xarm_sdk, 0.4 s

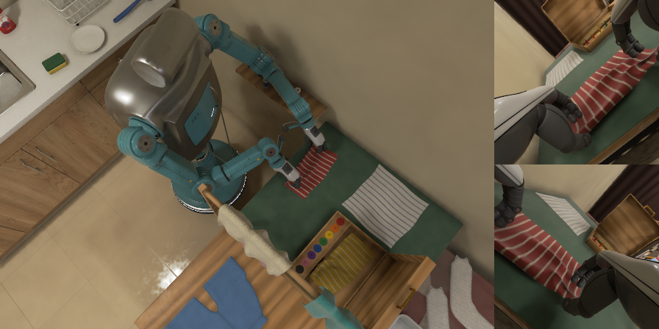R 517 -27 828, 3 -1 -100, 95 -30 3, 32, tips 15 24 124, 21 71 125, 4 71 125. L 553 151 827, 3 0 -100, -95 30 -3, 32, tips 16 -24 124, 21 -70 125, 4 -70 126. Base. Camera 609 -483 2226, -19 30 -94, 91 41 -6
right.set_servo_cartesian([516.8, -27.0, 828.1, 178.1, 0.0, 72.6])
right.set_gripper_position(286)
right.move_thumb(15.2, 23.6, 124.0)
right.move_index(21.1, 70.5, 125.3)
right.move_middle(3.9, 71.3, 125.3)
left.set_servo_cartesian([553.4, 150.9, 827.2, -178.5, 0.4, -107.3])
left.set_gripper_position(280)
left.move_thumb(15.5, -23.8, 124.0)
left.move_index(21.0, -70.5, 125.4)
left.move_middle(4.1, -70.5, 125.6)
base.move(0.0, 0.0, 0.0)

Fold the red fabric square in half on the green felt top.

right.set_servo_cartesian([517.2, -27.2, 819.0, 177.6, -0.1, 72.6])
right.set_gripper_position(304)
right.move_thumb(15.2, 21.8, 124.0)
right.move_index(21.1, 70.8, 125.8)
right.move_middle(3.9, 71.2, 125.3)
left.set_servo_cartesian([554.2, 150.2, 818.6, -177.8, 0.6, -107.3])
left.set_gripper_position(288)
left.move_thumb(15.4, -23.8, 124.0)
left.move_middle(4.1, -70.3, 125.6)
base.move(0.0, 0.1, 0.0)
